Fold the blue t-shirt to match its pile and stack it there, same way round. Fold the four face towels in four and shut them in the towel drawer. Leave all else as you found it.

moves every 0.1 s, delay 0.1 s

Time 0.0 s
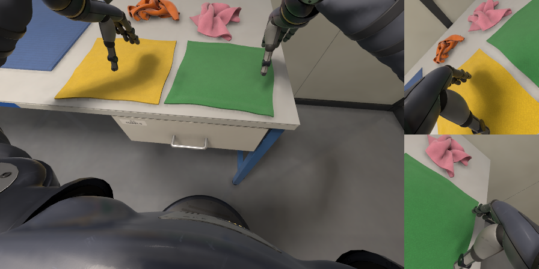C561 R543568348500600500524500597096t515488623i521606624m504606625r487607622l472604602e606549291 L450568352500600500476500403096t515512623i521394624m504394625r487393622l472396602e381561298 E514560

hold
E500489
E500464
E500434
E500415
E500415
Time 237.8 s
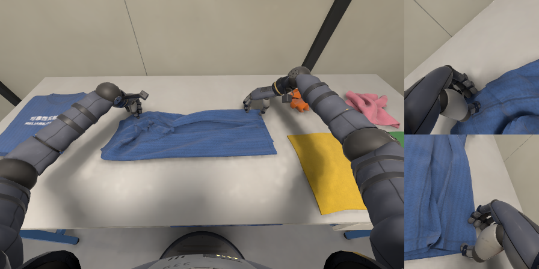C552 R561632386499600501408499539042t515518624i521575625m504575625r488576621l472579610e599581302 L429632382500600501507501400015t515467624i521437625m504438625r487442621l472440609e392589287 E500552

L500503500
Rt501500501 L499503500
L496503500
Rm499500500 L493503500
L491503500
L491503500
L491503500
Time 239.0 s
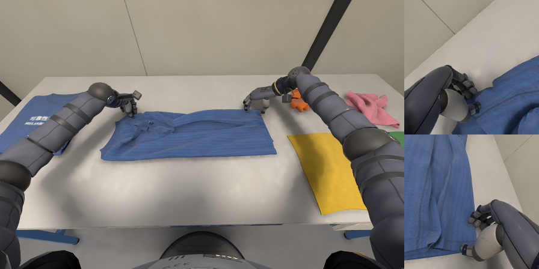C552 R561632386500600501408499539042t515518624i521575625m504576626r488576621l472579610e599581302 L423632382501600501507501400016t516469624i521437625m504439625r487442621l472440609e389588285 E500552

Rt501499500 L491503500
L490503501
L490503501
L492502500
Ri501501500 L495499500t499502501i500499500m500497501r500497500l500497500
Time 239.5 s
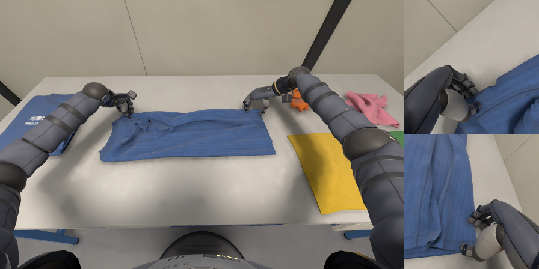C552 R561632386500600501408499539042t515518624i521575625m504576626r488576621l472579610e599580302 L419632383501600501507501400016t516469624i521437625m504439625r487442621l472440609e388588284 E500552

Rm500500499 L497496500t499504501i500497500m500495501r500492500l500492500
Rt500499500 L498493501t499505500i500496500m500494500r500491500l500491500
L499493501r500493500l500493500
L500496500t499502500
Rm499500500
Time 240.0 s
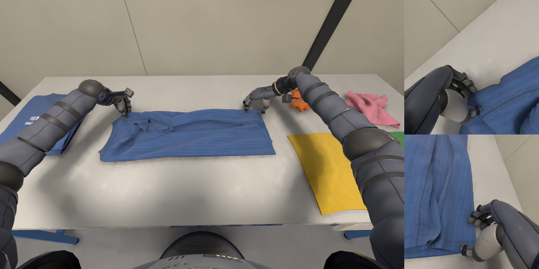C552 R561632386500600501408499539043t515518624i522576625m504576625r488576621l472579610e599580302 L417630382500600500507500400025t516473624i521433625m504433625r487433621l472431609e387587284 E500552

Ri499500500
hold
Rm500499501 L501498500
L503492498
L505485496500502500500t500501500i500499500m500499500r500499500l500499500
L508479494500503501500
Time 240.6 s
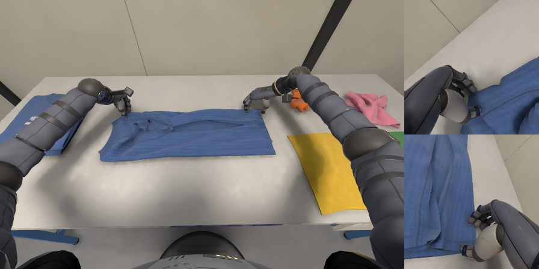C552 R561632386500600501408499539043t515518624i521575625m504575625r488576621l472579610e599580302 L418628382501600500507500400027t515474624i521433625m504432625r487432621l472430609e387586283 E500552

Rt501500501 L513474492500504500500t500503500i500497500m500497500r500497500l500497500
Rm501501500 L520470489499505500500t500502500
L526472485499506500500t500502500i500498500r500498500
L534481482500507500500r500499500e499494503
Re501498501 L538489482500507500500t500501500i500499500m500499500r500499500l500499500
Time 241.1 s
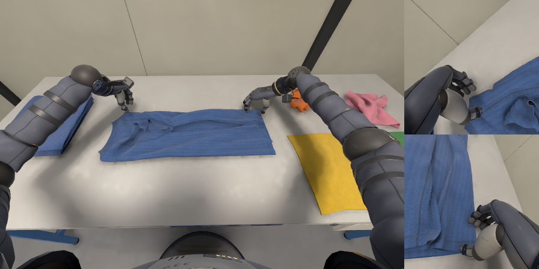C552 R561632386500600501408499539042t515518625i521575625m504575625r488576621l472579610e599580302 L427614376500600500499500400032t515477624i521430625m504429625r487429621l472427609e385582284 E500552

L540493482499507500500
L542494483499506500500t500501500i500499500m500499500r500499500l500498500
Rt500500499i501501500m499500500 L543495484500506500500
L543495484500505500500t500502500i500499500m500499500r500499500
L542496484500505500500
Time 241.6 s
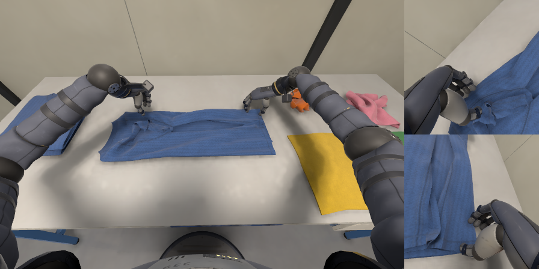C552 R561632386500600501408499539043t515518625i521575625m504576625r488576621l472579610e599580302 L449609366500600500487500401034t515478624i521429625m504428625r487428622l472425610e389583288 E500552

Rm500499500 L542497485500505499500i500499500m500499500r500499500
L543498486499505499500
L543498486499505500500t501501500i500499500m500499500r500499500l500499500
Ri500500501 L543498486500505500500
L543499487500505500500i500499500m500499500r500499500l501498500e526502516
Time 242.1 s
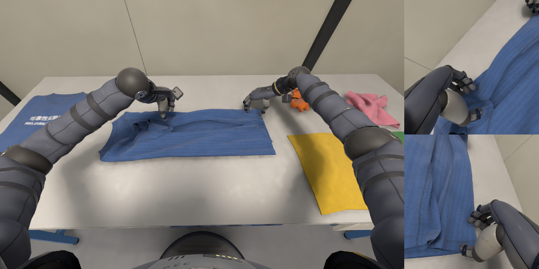C552 R561632386500600501408499539043t515518624i522576625m504576625r488576621l472579610e599580302 L472608358500600500477500403037t515479624i521427625m504427625r487427622l472425609e400587296 E500552

Ri499500500 L544499487500505500500t500501500e528501516
L544499488500505500500i500499500r500499500l500499500e530502516
L544500488500505500500e531502514
Ri500501500 L544501489500505500500
Rm501499499 L544501489500506500500
